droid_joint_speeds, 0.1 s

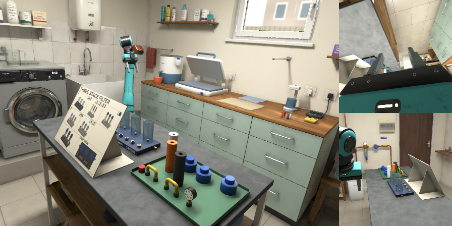R joints -40 -29 107 16 82 -37, 290 273 1145, 10 43 -90, -98 21 0, 66. Base. Camera 1514 1415 1378, -80 -51 -31, -56 82 7

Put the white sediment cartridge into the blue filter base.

[0.00, 0.00, 0.00, 0.00, 0.00, 0.00, 0.40, -0.017, 0.050, -0.06]
